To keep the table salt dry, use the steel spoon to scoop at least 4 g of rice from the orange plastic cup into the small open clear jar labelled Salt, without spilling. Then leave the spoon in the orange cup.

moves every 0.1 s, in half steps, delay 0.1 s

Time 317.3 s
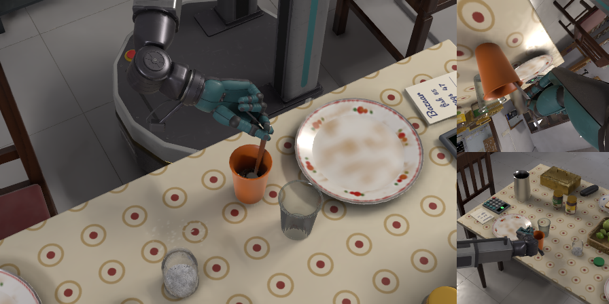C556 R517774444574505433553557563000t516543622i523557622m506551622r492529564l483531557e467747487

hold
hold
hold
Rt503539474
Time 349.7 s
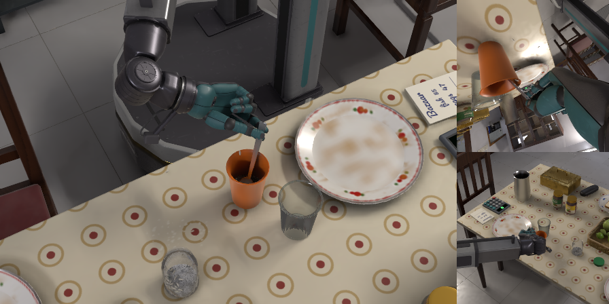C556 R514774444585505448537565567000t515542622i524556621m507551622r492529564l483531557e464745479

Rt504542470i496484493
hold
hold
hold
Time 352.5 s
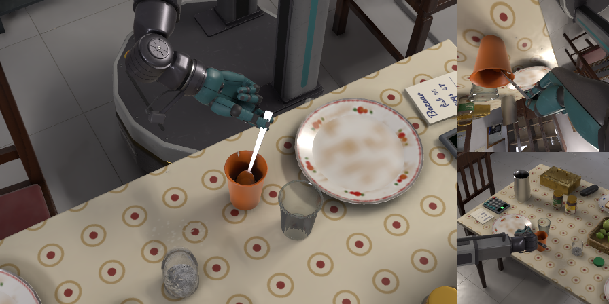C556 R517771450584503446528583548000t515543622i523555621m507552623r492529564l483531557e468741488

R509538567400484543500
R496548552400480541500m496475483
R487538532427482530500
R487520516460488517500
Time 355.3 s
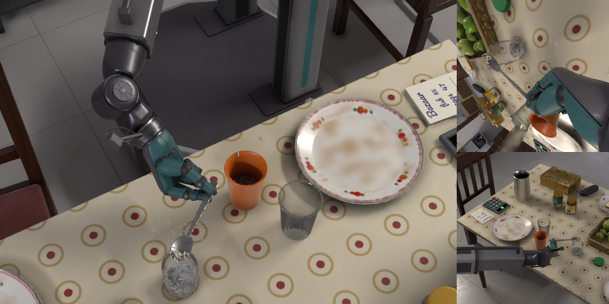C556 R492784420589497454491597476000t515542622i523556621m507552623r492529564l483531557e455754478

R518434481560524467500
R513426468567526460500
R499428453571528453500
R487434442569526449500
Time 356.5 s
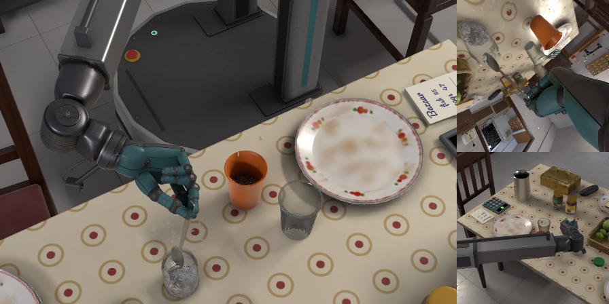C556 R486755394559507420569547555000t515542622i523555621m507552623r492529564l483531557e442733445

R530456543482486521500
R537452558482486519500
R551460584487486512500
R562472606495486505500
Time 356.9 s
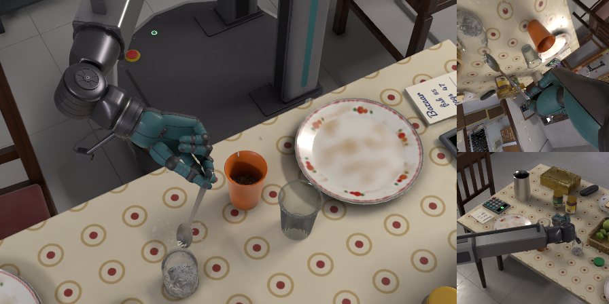C556 R493746405565506425556563554000t515542622i523555621m507552623r492529564l483531557e449723453

R570484620500486500500
R571494624503484496500
R564508617505484495500
R557522603507484495500
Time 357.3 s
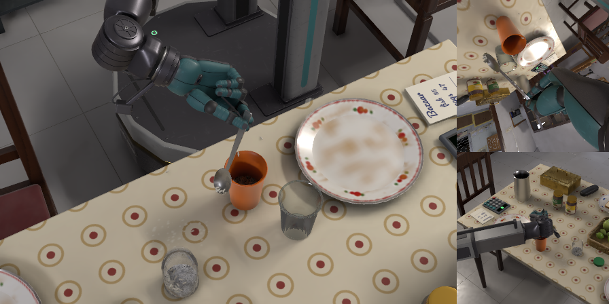C556 R510744434574506433550562560000t515542622i523555621m507552623r492529564l483531557e463720478

R536540574507484493500
R518556544507484493500
R501568516507484495500
R492570500507484497500
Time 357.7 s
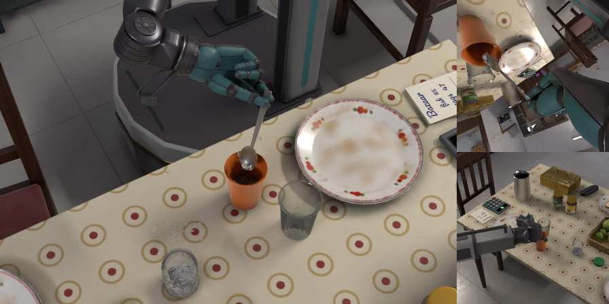C556 R516753445580506440546558567000t515542622i523555621m507552623r492529564l483531557e466727484

R485562493505486497500
R485552491502486498500
R489544494495492503500
R495540497491498506500
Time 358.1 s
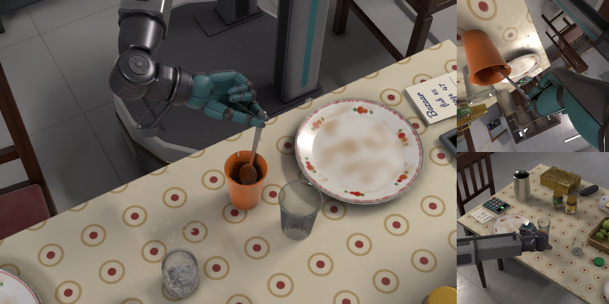C556 R514766444586506449540556573000t515542622i523555621m507552623r492529564l483531557e463739477

R495536497488500508500
R493534495491500506500
R493522495495500503500
Rt503542469i498487495
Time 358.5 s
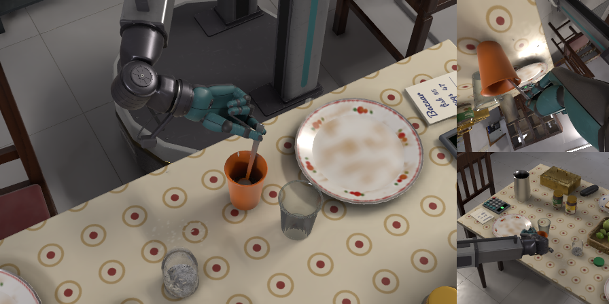C556 R513774443586506449537562569000t515542622i523555621m507552623r492529564l483531557e463745476

hold
hold
hold
hold
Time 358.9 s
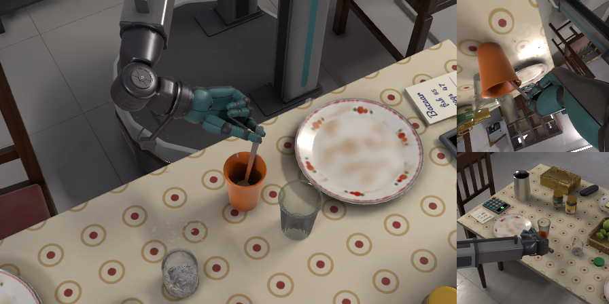C556 R513774443586506449537563569000t515542622i523555621m507552623r492529564l483531557e463746476

hold
hold
hold
hold
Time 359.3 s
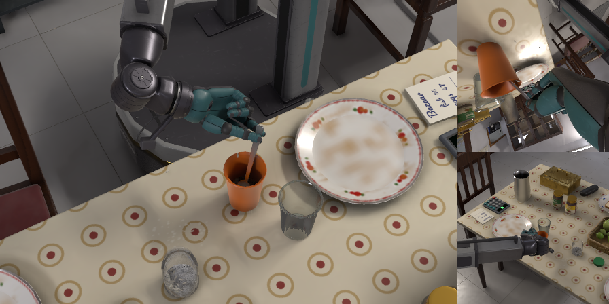C556 R513774443586506449537563569000t515542622i523555621m507552623r492529564l483531557e463746476

hold
hold
hold
hold
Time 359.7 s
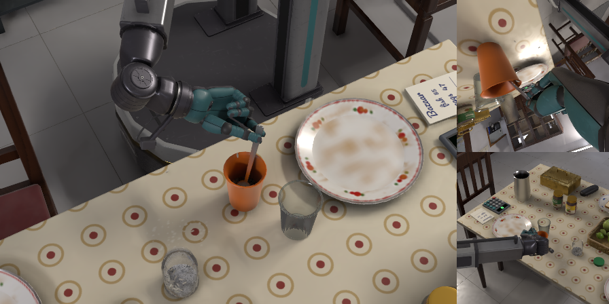C556 R513774443586506449537563569000t515542622i523555621m507552623r492529564l483531557e463746476

hold
hold
hold
hold
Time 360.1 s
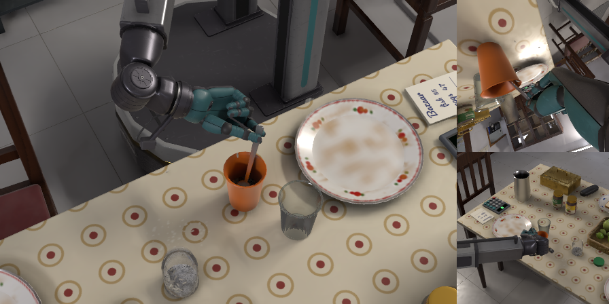C556 R513774443586506449537563569000t515542622i523555621m507552623r492529564l483531557e463746476

hold
hold
hold
hold
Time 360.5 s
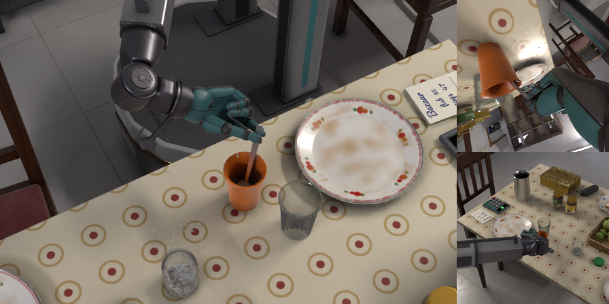C556 R513774443586506449537563569000t515542622i523555621m507552623r492529564l483531557e463746476

hold
hold
hold
hold
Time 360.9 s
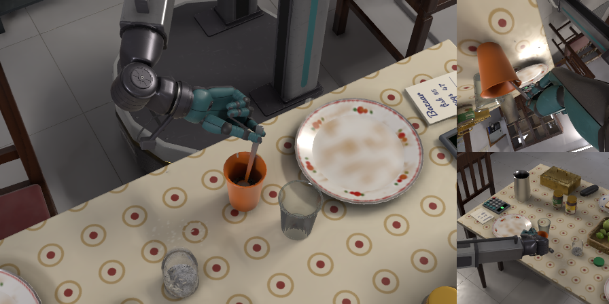C556 R513774443586506449537563569000t515542622i523555621m507552623r492529564l483531557e463746476

hold
hold
hold
hold
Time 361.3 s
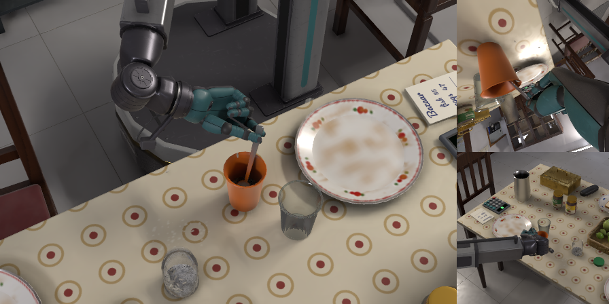C556 R513774443586506449537563569000t515542622i523555621m507552623r492529564l483531557e463746476

hold
hold
hold
hold
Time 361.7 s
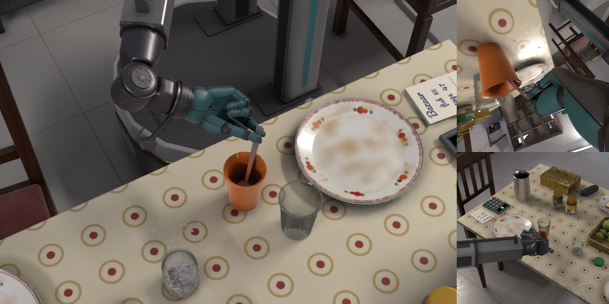C556 R513774443586506449537563569000t515542622i523555621m507552623r492529564l483531557e463746476

hold
hold
hold
Rt504542469m496474481
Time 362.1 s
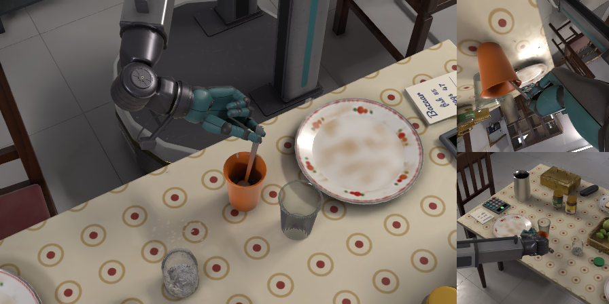C556 R513774443586506449537563569000t515542622i523555621m507552623r492529564l483531557e463746476

hold
hold
hold
hold
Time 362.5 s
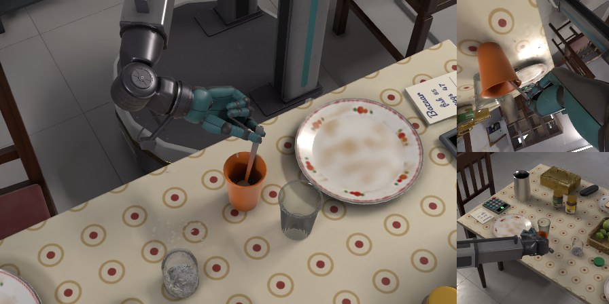C556 R513774443586506449537563569000t515542622i523555621m507552623r492529564l483531557e463746476

hold
hold
hold
hold
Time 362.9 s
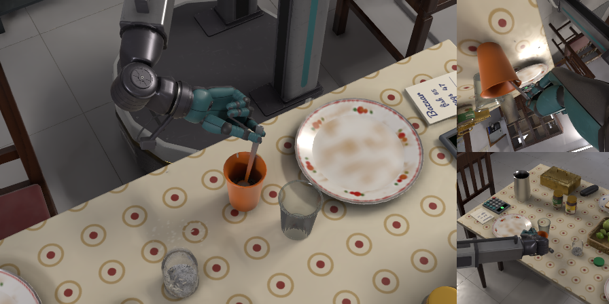C556 R513774442586506449537563569000t515542622i523555621m507552623r492529564l483531557e463746476

hold
hold
hold
hold
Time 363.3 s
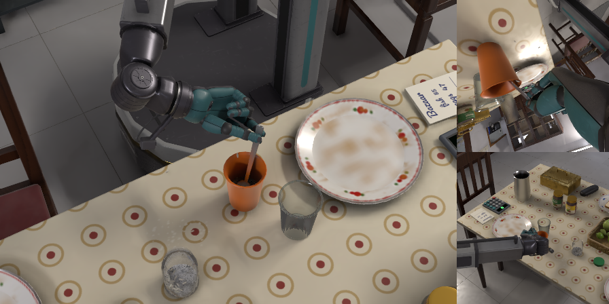C556 R513774443586506449537563569000t515542622i523555621m507552623r492529564l483531557e463746476

hold
hold
hold
hold
